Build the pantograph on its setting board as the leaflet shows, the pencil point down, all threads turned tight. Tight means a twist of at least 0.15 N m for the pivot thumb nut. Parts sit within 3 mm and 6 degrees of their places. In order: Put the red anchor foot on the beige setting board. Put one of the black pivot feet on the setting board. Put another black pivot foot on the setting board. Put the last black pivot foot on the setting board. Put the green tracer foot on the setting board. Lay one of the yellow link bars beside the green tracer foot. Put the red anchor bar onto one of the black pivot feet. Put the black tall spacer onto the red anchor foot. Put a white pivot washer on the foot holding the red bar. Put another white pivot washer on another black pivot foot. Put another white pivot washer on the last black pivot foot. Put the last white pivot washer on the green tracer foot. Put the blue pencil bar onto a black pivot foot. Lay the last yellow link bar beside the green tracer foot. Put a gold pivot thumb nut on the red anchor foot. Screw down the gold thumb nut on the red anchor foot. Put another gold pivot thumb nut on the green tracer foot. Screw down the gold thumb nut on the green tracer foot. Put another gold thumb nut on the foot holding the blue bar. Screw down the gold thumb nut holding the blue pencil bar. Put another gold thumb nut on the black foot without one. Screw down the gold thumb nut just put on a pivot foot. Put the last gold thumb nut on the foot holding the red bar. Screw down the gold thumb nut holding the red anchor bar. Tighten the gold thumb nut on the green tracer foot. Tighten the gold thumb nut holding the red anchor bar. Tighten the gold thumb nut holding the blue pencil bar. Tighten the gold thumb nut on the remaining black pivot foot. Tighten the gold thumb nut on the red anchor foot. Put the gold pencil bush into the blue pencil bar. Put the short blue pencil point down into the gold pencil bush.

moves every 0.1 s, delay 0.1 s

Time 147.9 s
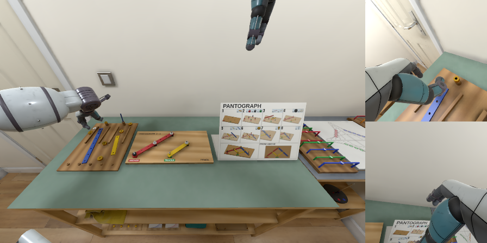C539 R552509359500600500545500589119t521486652i530630654m506630655e626497272 L365621387498600501594502467041t589409616i531337633m505358655e334542281

Lt485462473i507487489m501459477
Lt487485489i504500500m500492493
Lt497504506i502511510m500523514
Lt493515517i503519516m500592518
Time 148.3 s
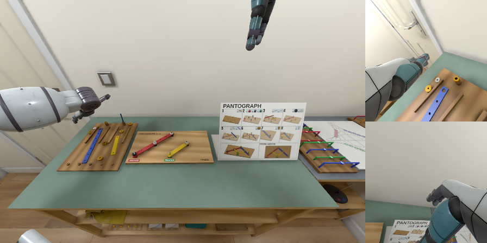C539 R552509359500600500545500589119t521486652i530630654m506630655e626497272 L365621387498600501594502467028t575374592i538328625m506323637e334542281

Lt483523523i502532523m501627473
Lt471524518i502525517m501600431
Lt476517510
Lt485505500i500509504
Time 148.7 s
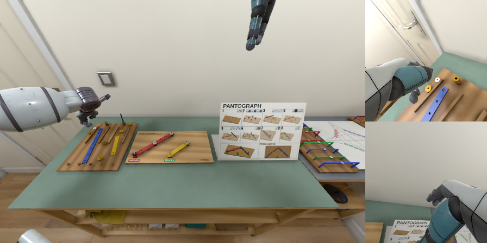C539 R552509359500600500545500589119t521486652i530630654m506630655e626497272 L365621387498600501594502467000t549400616i540358647m507450590e334542281

Lt495504502i500506502m500499491
Lt500503502m500500497
L500506500t501504502m500500498
L500517500499500500500
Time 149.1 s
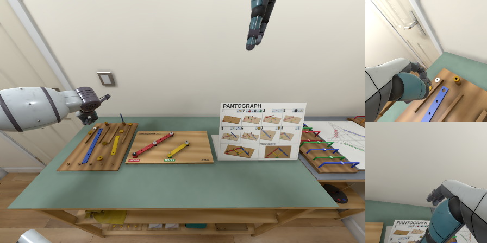C539 R552509359500600500545500589119t521486652i530630654m506630655e626497272 L365621387499600501594502467000t545404617i540364649m507450581e334542281

L500526500t499501500
L499530500499500500500
L500527500
L500520500
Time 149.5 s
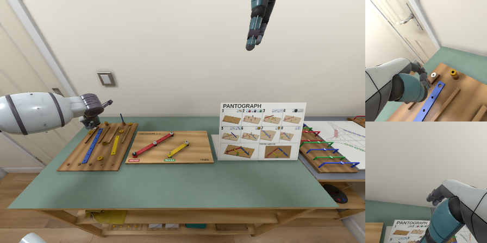C539 R552509359500600500545500589119t521486652i530630654m506630655e626497272 L365632386499600499594501467000t544404617i540364649m507450580e336543284

L500512501500500500500
L500506502
L501503505
L502501508
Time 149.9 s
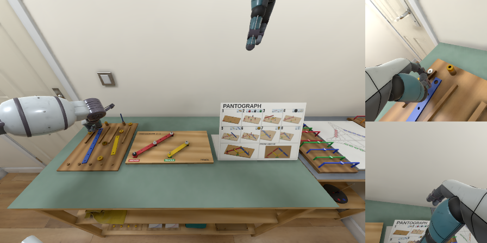C539 R552509359500600500545500589119t521486652i530630654m506630655e626497272 L365635387499600499594501467000t544404617i540364649m507450580e337543286

L502496507
L501488503
L499476500
L499465499
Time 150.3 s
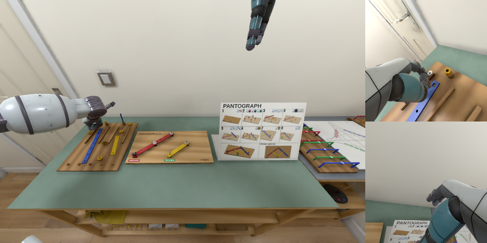C539 R552509359500600500545500589119t521486652i530630654m506630655e626497272 L366631389498600499594501467000t544404618i540364649m507450580e337543285

L500461500
L501465501
L500476502
L500488502
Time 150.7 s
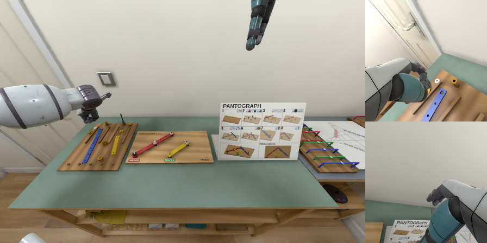C539 R552509359500600500545500589119t521486652i530630654m506630655e626497272 L366617390499600500594501467000t544404617i540364649m507450580e335542283

L500498500
hold
hold
hold
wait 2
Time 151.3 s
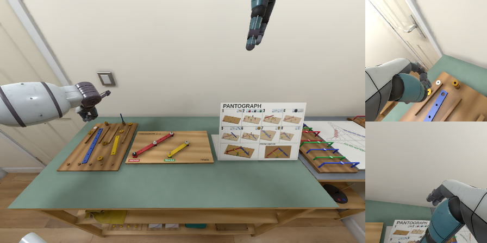C539 R552509359500600500545500589119t521486652i530630654m506630655e626497272 L366617389499600499594501467000t544404617i540364649m507450580e335542283

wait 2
Lt500502502i499500500
Lt499518518i494501502m501500502
Lt492557537i490504503m501498506
Lt485589534i486506503m501499507
Lt483581519m500497509
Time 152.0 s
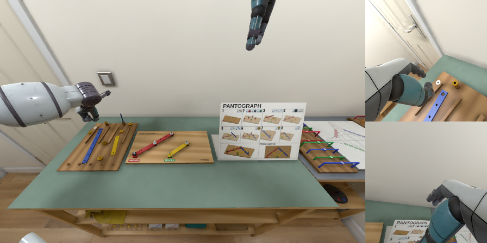C539 R552509359500600500545500589119t521486652i530630654m506630655e626497272 L366617389499600499594501467025t538453653i530367652m508449585e335542283

Lt484557501i492503501
Lt490530495m500497505
Li497501500
hold
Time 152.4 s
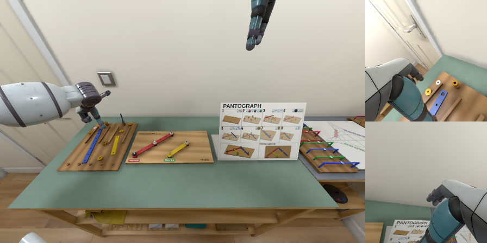C539 R552509359500600500545500589119t521486652i530630654m506630655e626497272 L366617389499600499594501467083t522511653i522370653m508446592e335542283

L500497500500502500500t499496500i499504501
L499491501500504500500t500490501i500506502
L497487503500508500500t500488501i500509502
L496489504501512500500t500489500i500511501
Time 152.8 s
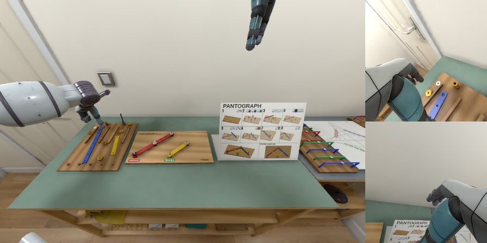C539 R552509359500600500545500589119t521486652i530630654m506630655e626497272 L365614390498600499592501462073t522504653i522376654m508446593e335542281

L495494504501515499500t500489500i500511500
L494496504501515499500t500489500i500510500
L494497505501516499500t500490499i500510500
L494498505501516499500t501490493i500511497
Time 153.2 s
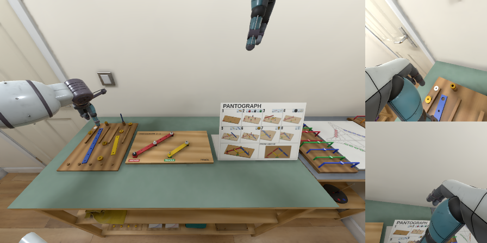C539 R552509359500600500545500589119t521486652i530630654m506630655e626497272 L363612392499600500583501444052t522490653i522390655m508446593e332542275

L494499505501516499500t502488485i501511491
L493499505501516499500t502490482i502510486
L494500505501517498500i502509484
L494500505501517498500t500495493i502509489
